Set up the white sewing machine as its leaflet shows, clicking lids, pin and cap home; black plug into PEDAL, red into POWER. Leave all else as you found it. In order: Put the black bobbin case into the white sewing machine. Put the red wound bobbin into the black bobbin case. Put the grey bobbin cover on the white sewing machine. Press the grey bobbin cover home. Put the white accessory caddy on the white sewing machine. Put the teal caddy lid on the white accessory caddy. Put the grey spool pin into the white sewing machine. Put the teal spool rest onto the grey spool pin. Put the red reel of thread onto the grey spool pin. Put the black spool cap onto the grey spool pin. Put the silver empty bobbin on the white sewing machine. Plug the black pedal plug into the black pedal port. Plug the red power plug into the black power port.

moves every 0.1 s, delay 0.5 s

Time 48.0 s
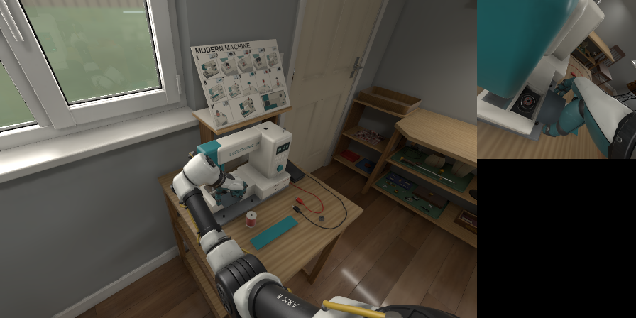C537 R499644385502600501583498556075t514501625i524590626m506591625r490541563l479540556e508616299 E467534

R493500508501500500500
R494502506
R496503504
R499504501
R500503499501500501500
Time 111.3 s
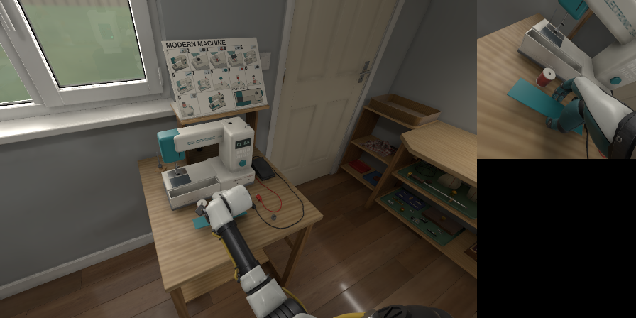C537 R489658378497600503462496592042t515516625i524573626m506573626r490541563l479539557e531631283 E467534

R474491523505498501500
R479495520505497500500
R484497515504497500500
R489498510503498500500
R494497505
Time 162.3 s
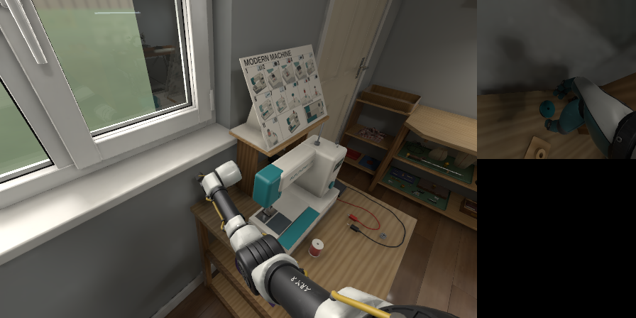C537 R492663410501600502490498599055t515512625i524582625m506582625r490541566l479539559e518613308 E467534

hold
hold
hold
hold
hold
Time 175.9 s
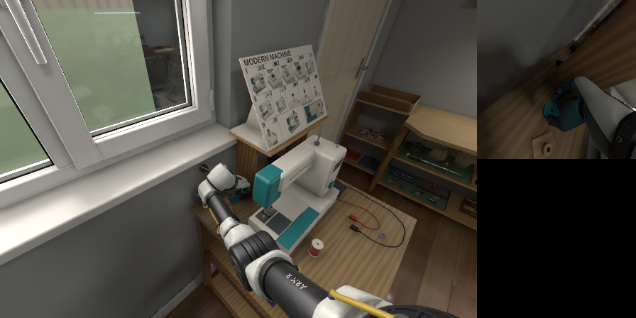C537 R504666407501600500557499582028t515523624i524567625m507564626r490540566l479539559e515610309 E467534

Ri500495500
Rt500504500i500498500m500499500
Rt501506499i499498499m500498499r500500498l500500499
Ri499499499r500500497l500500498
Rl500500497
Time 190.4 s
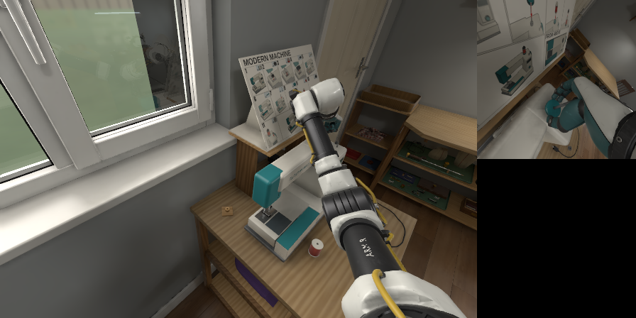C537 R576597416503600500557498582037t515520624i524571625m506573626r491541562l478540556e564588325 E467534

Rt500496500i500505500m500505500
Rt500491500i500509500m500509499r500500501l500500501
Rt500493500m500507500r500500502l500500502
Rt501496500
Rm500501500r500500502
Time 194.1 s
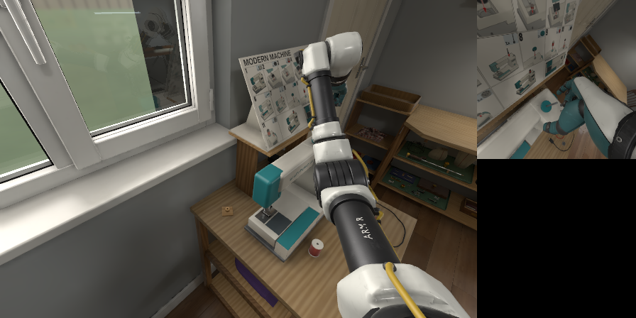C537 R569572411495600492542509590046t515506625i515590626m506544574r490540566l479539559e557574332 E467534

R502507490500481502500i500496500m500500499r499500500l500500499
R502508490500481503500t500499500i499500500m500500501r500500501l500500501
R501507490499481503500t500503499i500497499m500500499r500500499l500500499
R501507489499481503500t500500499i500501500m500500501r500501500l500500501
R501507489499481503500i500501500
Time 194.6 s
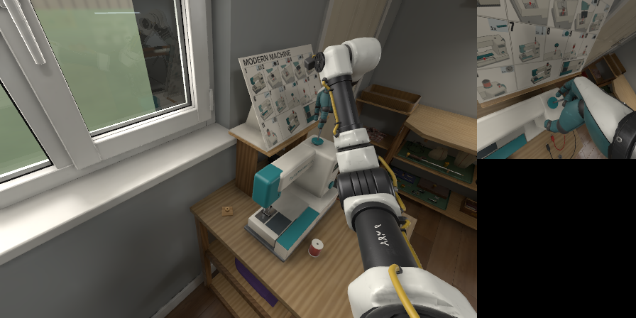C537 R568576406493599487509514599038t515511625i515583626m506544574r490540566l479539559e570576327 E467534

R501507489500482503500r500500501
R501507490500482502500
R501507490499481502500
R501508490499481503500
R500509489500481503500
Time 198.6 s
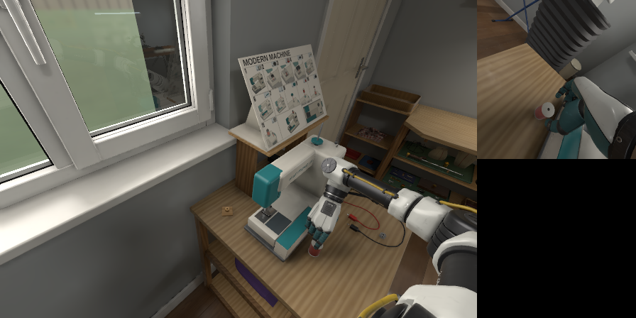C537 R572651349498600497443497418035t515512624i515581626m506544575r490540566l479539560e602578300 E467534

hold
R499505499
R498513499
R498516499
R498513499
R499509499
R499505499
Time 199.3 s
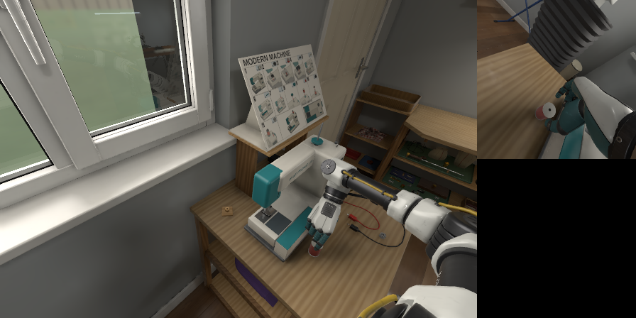C537 R572651349498600497444497417035t515512624i515581626m506544575r490540566l479539560e602579300 E467534

R499502499
hold
hold
Rt500506501i500495500
hold
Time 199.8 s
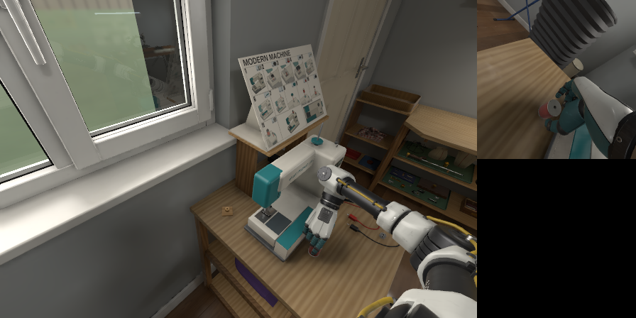C537 R572658349498600497444497417035t515512624i515581626m506544575r490540566l479539560e599588299 E467534

Rt500505500i500495500
Rt500504500i500494500
Rt500504500i500494500
Ri500494500
Rt500504500i500494500
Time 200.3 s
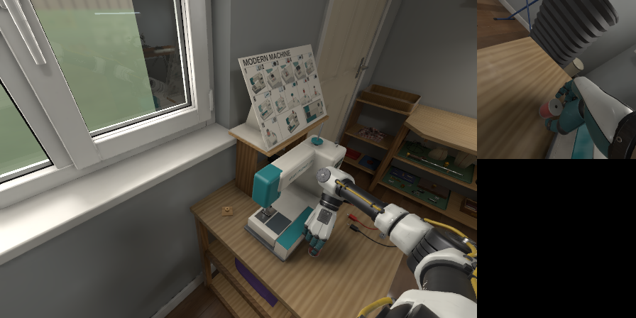C537 R572659349498600497444497417032t515515624i515579626m506544575r490540566l479539560e598589299 E467534

Rt500505500i500494500
Rt499502499i500497499
Rt500507498i501493498m500500498r500500498l500500498
Rt500511497i501489497m500500497r500500497l501500497
Rt501513497i501488497
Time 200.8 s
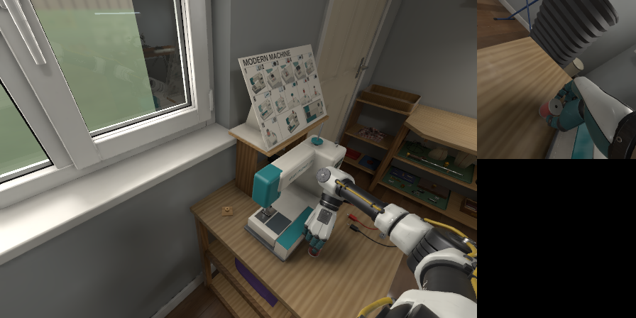C537 R572659349498600497444497417022t516521625i515571626m506544575r490540566l479539560e598589299 E467534

Rt501512498m500500497r500500497l501501497
Rm500500497r500500497
Rm500500497l500500498
Rm500500497r500500497l500500498
hold
Rm500500497r500500497l500501498
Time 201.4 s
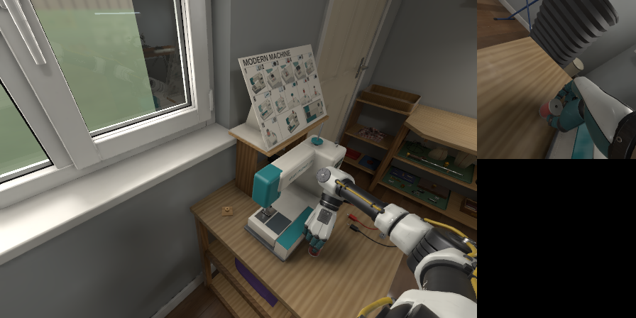C537 R572659349498600497444497417019t515522624i515569625m506544572r490540564l479539557e598589299 E467534

hold
Rm500500497r500501498l500501498
R500487500500502500500
R502467503499505500500
R506453508498509499500m500501498r499501499l500501499
R510453512496514498500
R512457515495518498500
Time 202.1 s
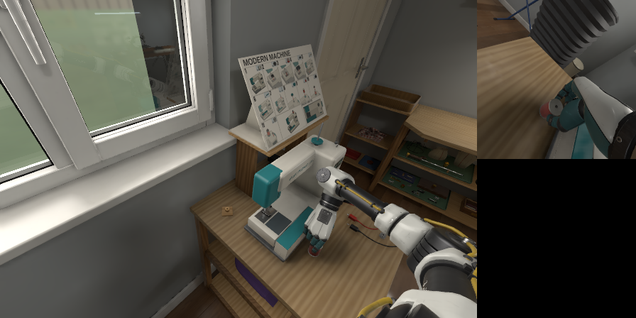C537 R572659349498600497444497417020t515522624i514569625m506544566r490540558l479541553e598589299 E467534

R512457517495519499500r500501499
R508457518496519499500
R502459519497519499500
R496459521499520499500
R491459523500520500500
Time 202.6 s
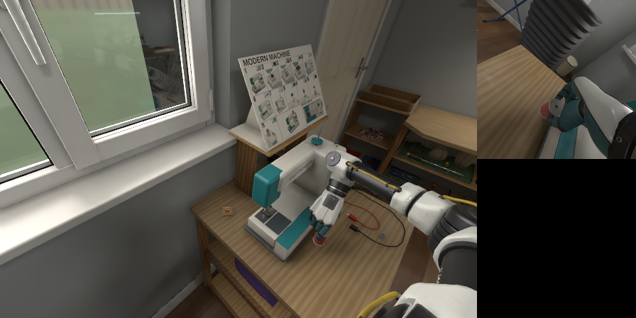C537 R574644353499600495434496425020t515522624i514569625m506545563r490541557l478542551e603574302 E467534

R489458524500520500500
R488459524501519500500
R488460523501519500500
R488460524501520500500
R488460524501520500500
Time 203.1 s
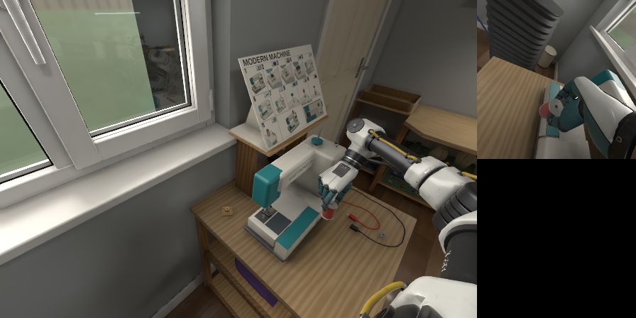C537 R577623363498599489412493453020t515522624i514569625m506545563r490542556l478542551e602565305 E467534

R489461524501519500500
R490463525501520500500
R491466525501520500500
R492468524501520499500
R493469524501519499500
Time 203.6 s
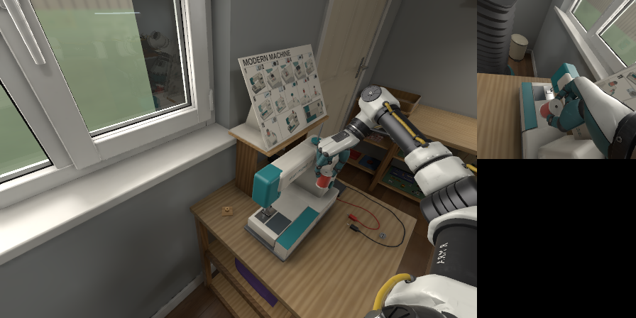C537 R571602377494599491401493487020t515522624i514569625m506545563r490542556l478542551e598566309 E467534

R493469524502519499500
R493469525502520499500
R493469525502520498500
R493469524502519498500
R495471523502519499500
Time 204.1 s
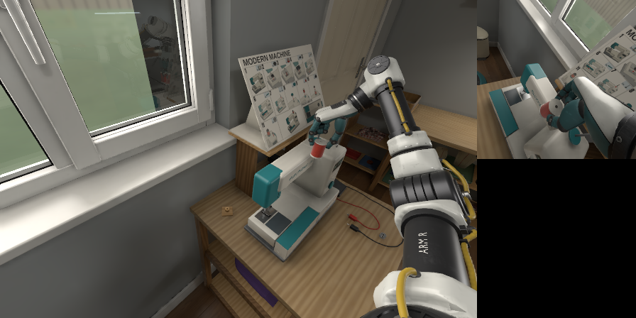C537 R566584391492599494403493523020t515522624i514569625m506545563r490542556l478542551e588569318 E467534

R500475522501520499500
R508484519501520498500
R517495516501519496500
R525503513500519496500
R528507511500518497500
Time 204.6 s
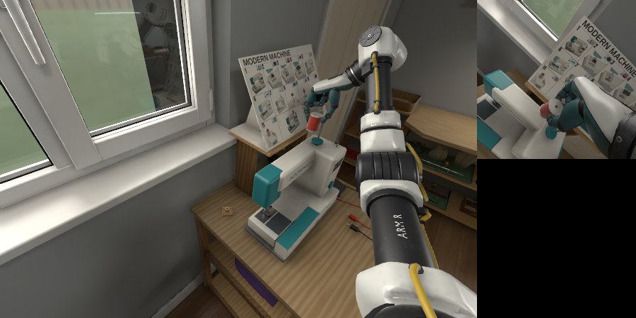C537 R563569405492600499417494555020t515522624i514569625m506545563r490542556l478542551e572564329 E467534

R526507509500516497500
R520506506501512497500
R512503503501508498500
hold
R501499498500501499500
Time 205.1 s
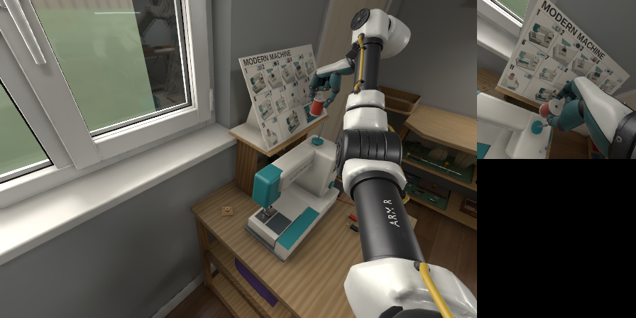C537 R569562415495600502441496580020t515522624i514569625m506545563r490542556l478542551e563555333 E467534

hold
hold
hold
hold
hold
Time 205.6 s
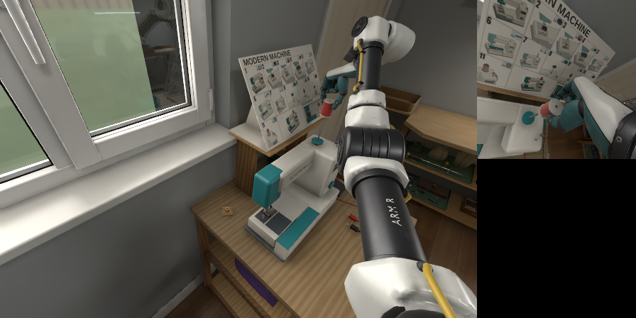C537 R578565419498600502457497590020t515522624i514569625m506545563r490542556l478542551e563554333 E467534

hold
hold
R499499496
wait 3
R497499491
R494500485501500499500
R494503486
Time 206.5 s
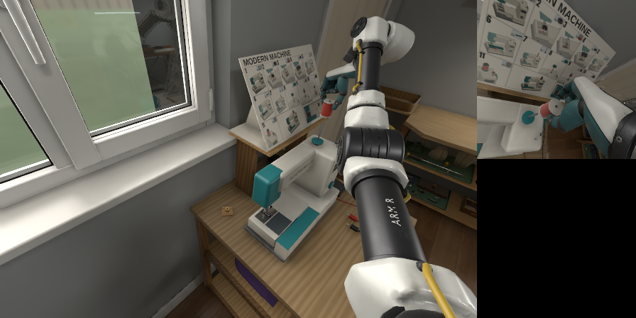C537 R578565419499600502457497590020t515522624i514569625m506545563r490542556l478542551e563554333 E467534

R496506490
R497506495
R498505497t499512498i502488498r500501500
hold
hold
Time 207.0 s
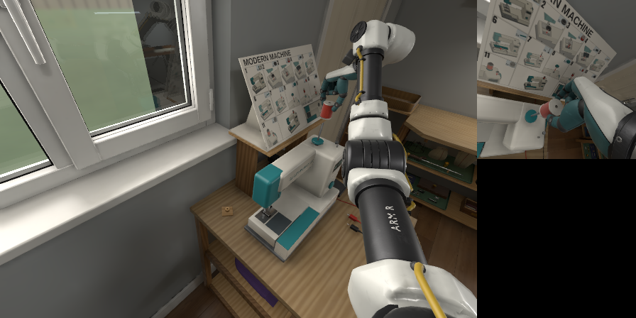C537 R576566416500600503457497590020t515522624i514569625m506545563r490542556l478542551e567560331 E467534

R500498497
hold
Rt502512498
hold
hold
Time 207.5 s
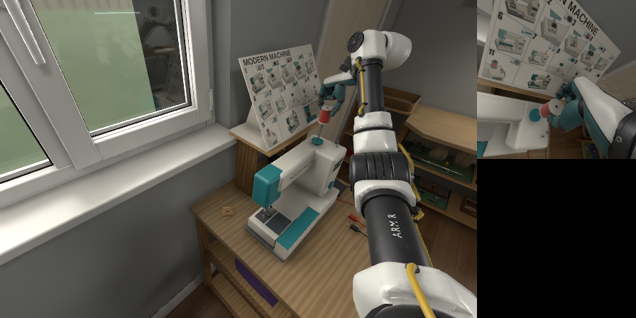C537 R575569415500600503457497590020t514522624i515569626m506545563r490543556l478542551e571566329 E467534

R500499498
R500500498
R500501498
R499501498
R499501498
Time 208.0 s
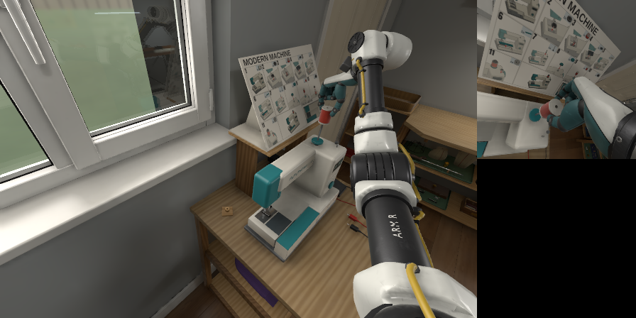C537 R576569415499600503457497590020t514522624i515569626m506545563r490543556l478542551e571566329 E467534

R499501497
R499498498
hold
hold
hold
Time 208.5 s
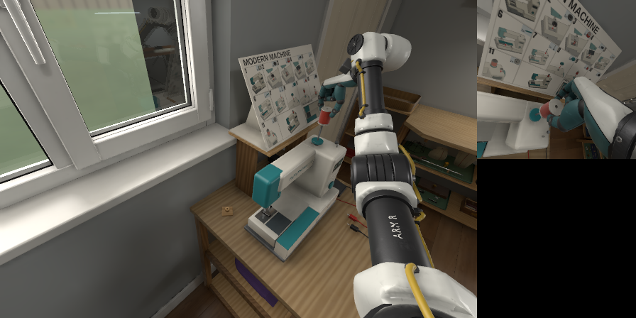C537 R576570415499600503457497590020t515522624i515569626m506545563r490543556l478542551e572566328 E467534

R500498497
hold
R501495499
R502490502
R502487505499500501500
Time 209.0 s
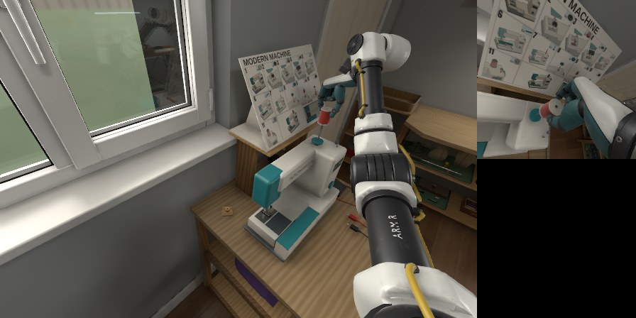C537 R576570415499600503457497590020t515522624i515569626m506545563r490543556l478542551e572566328 E467534

R502489506
R502491505
R503493503
R502495501t502512498
hold
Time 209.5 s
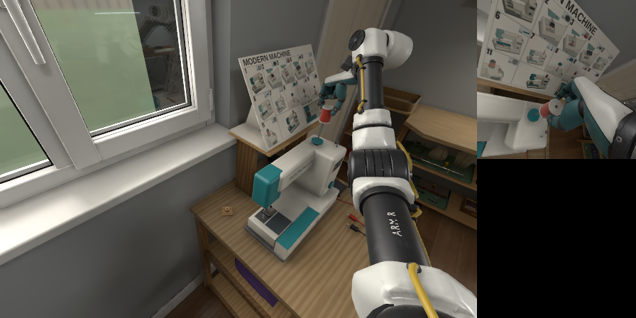C537 R576568416499600503457497590020t515522624i515569626m506545563r490543556l478542551e570564330 E467534

hold
hold
hold
hold
hold
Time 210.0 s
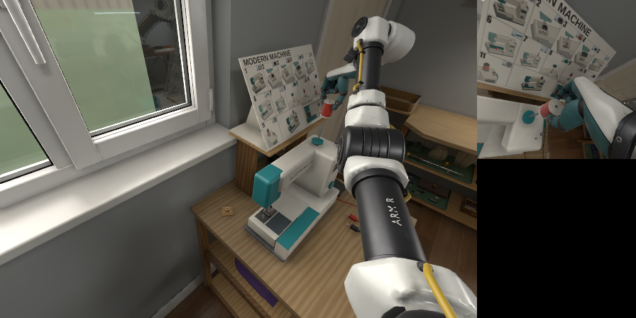C537 R578565419498600502457498590020t515522624i515569626m506545563r490543556l478542551e563554333 E467534

hold
R496499491501500499500
R493500486
R494503487501500499500
R497505491
R498507495
R499505497
R499502497
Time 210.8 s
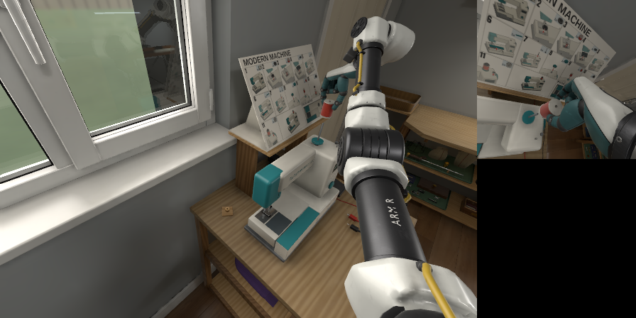C537 R577565418499600503457497590020t516522625i515569626m506545563r490543556l478542551e564556332 E467534

hold
hold
hold
hold
hold
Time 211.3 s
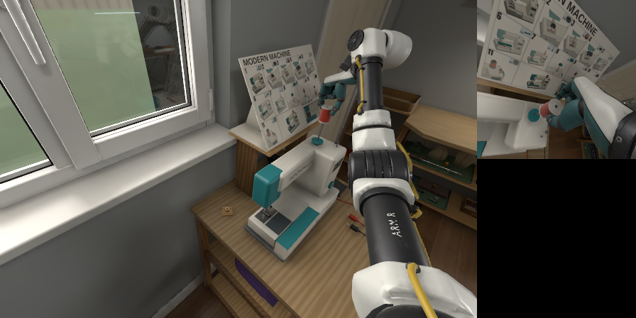C537 R576569415500600503457497590020t516522625i515569626m506545563r490543556l478542551e570565329 E467534

R499499498
R499501498
R499501498
R500501498
R500501498
R500501497
R499498498
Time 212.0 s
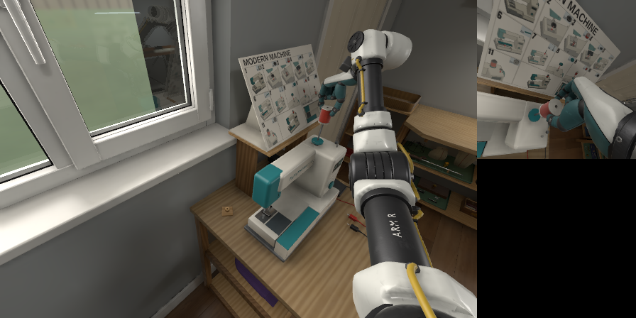C537 R576569415500600503457497590020t516522625i515569626m506545563r490543556l478542551e571565329 E467534

R500498498
hold
hold
hold
hold
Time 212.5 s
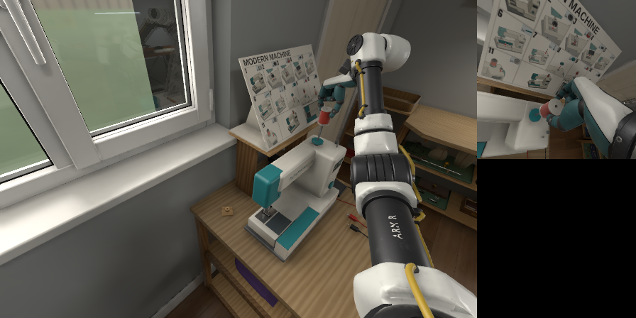C537 R576570415500600504457497590020t516522625i515569626m506545563r490543556l478542551e572566329 E467534

hold
R500497498
R500496498
R500495499500500499500
R500496499
R499498499
R499500498
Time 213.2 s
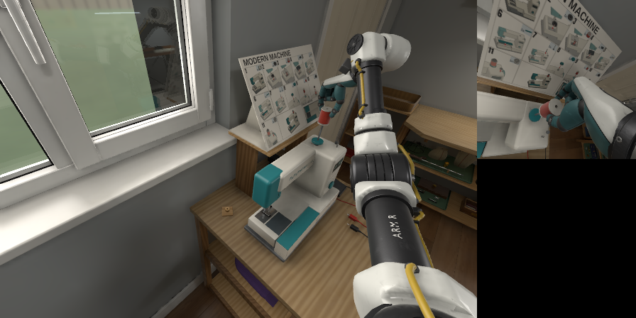C537 R576570415500600503457497590020t516522625i515569626m506545563r490543556l478542551e571566329 E467534

R499501498
R500501498
R500501498
R500501497
R499501497
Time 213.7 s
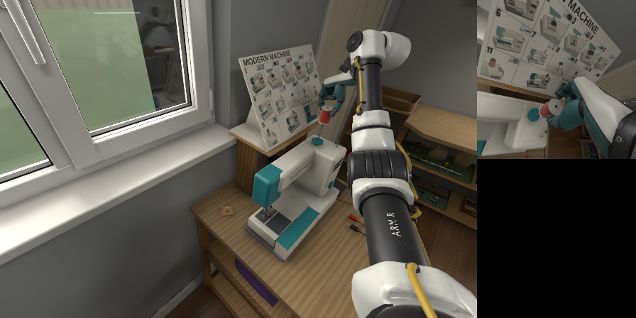C537 R576570416501600503457498590020t516522625i515569626m506545563r490543556l478542551e570565329 E467534

R499502498
R500503498
R500503498
hold
hold
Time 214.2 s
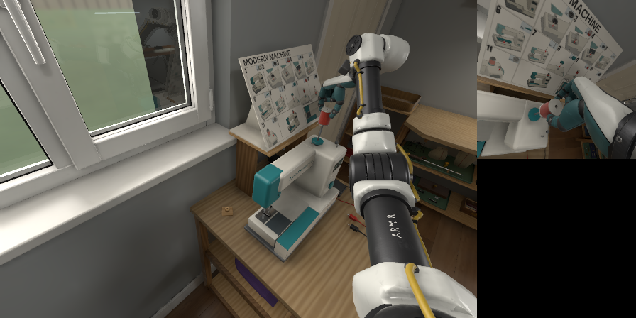C537 R576571416501600503457498590020t516522625i515569626m506545563r490543556l478542551e571566329 E467534

hold
hold
hold
hold
Rt500512498i502488497
hold
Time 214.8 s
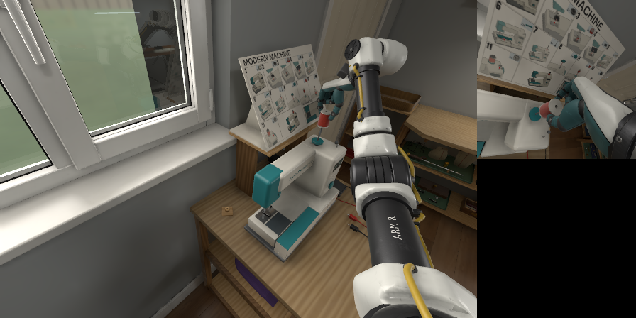C537 R576573416501600503457498590020t516522625i515569626m506545563r490543556l478542551e572567328 E467534

hold
R499507497
R499515497
R500518498
R499517498
R499514498
R499512498
R499510498
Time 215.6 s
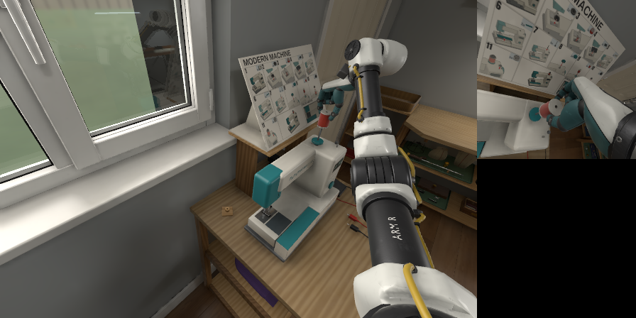C537 R576574416501600503457497590020t515522625i515569626m506545563r490543556l478542551e573568328 E467534

R500508497
R500505498
R500504498
hold
hold
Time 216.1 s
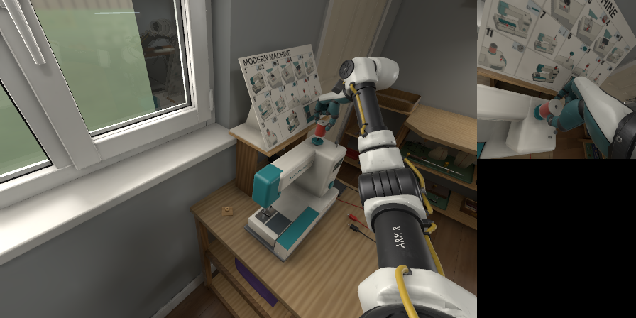C537 R576583416501600503457498590020t515522625i515569626m506545563r490543556l478542551e578573324 E467534

hold
hold
hold
hold
hold
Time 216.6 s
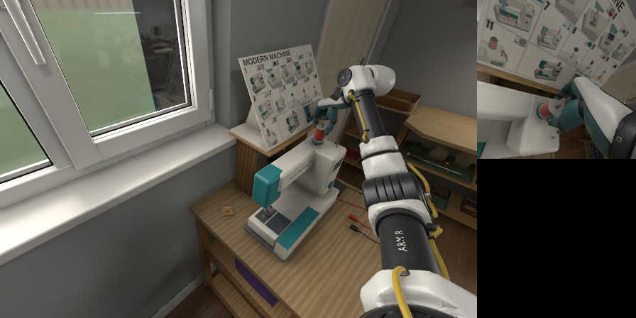C537 R576587416501600503457498590020t515522625i515569626m506545563r490543556l478542551e580575322 E467534

R500497499
hold
R499498498t502512497i501489497
hold
Rt501509498i500492498
Rt500503500i501497500
Rt499499500i501501500
Rt499497500i501503500
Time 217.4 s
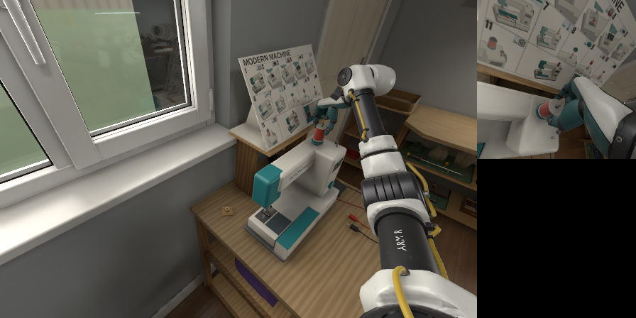C537 R576587416501600503457498590020t515522625i515569626m506545563r490543556l478542551e579574323 E467534

Rt499495500i500505500
Rt500491500i500510500m500499505r500499502l501498502
Rt500495500i500508500m500498507r500498506l500499503
Ri500504500m500498508r500499504l500499504
Rt500501500m500500506r500499503l500499503
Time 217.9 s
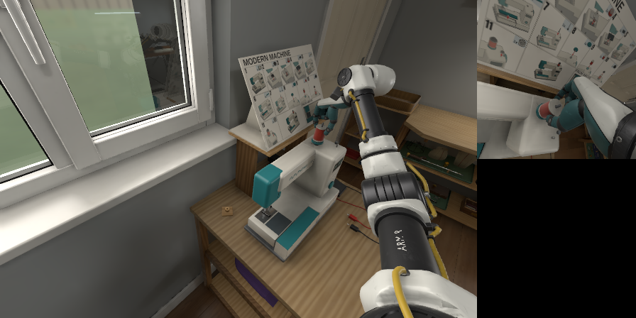C537 R576587416501600503457498590022t516520625i516570626m506545563r490543556l478542551e579574323 E467534

Rm500501504r500500502l501497504
R499496498m500501503l501498503
R499488498r500500502l501500504
R499478497r500500502l500500502
R500472497r500500502l500500501
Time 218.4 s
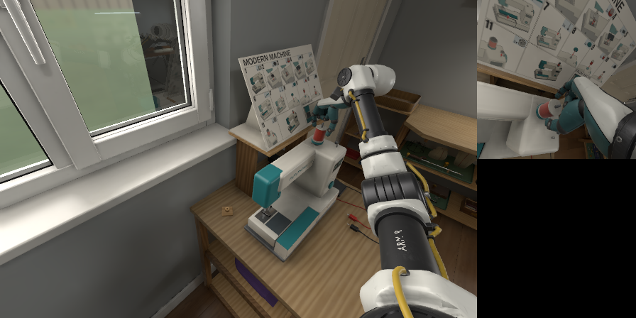C537 R576587416501600503457498590033t515513624i516580626m506543570r490541561l478541555e579574323 E467534

R500474497r500500502
R499483498
Rr500499501
Rr500499501
hold
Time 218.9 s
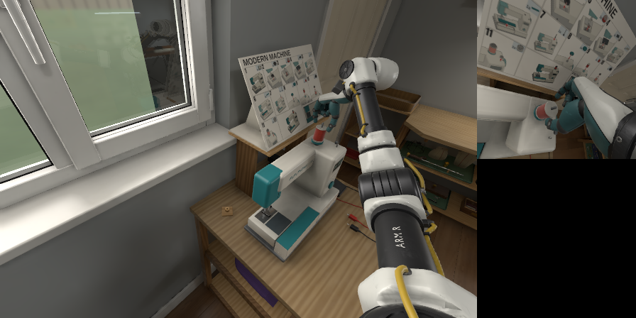C537 R576581416501600503457497590032t515514625i515579626m506544574r490541564l479539559e577573324 E467534

hold
Rt504502500i500504500m500500501
Rt530518498i501515499m499499515r500500505l500500502
Rt550540486i505543489m497528546r498509535l500501515
Rt549560468i507552479m497581545r494552554l492523541
Rt520568455i508541479m499603516r492596531l483565537
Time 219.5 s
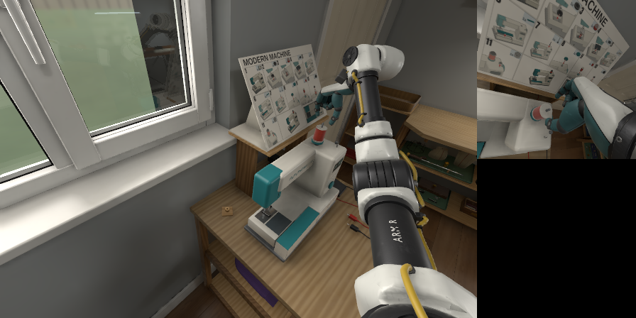C537 R576576416501600503457498590032t515514625i515579626m506544574r490540566l479539559e574569327 E467534

Rt490557459i507521485m501579487r494595497l478580510
Rt485532476i504508493r498558477l486561487
Rt493511491i503506494m500510491l496527483
Rt495503498i501505494m500507493r500505495l502508493
R490496491501497500500t497501500r500502498l502503497
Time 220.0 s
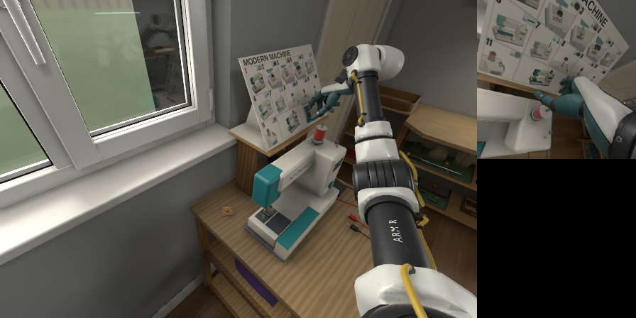C537 R576576416501600503457498590034t570560606i521626612m503592627r487564615l477546589e574569327 E467534

R472493478501490499500t496501502m500504496
R459490468501484498500t499500501l500501499
R454490464501482498500
R454491464500483498500
R455494463499486498500
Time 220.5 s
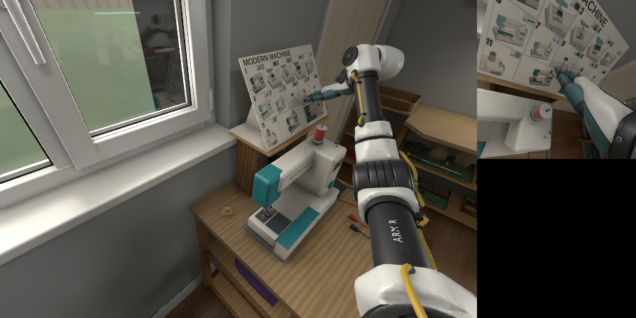C537 R576576416501600503457497590028t558603573i527642598m504651604r482644598l460622586e574569327 E467534

R455496462499488498500
R457499461499490498500
R457503462498491499500
R456509465498493500500
R454514468498494501500
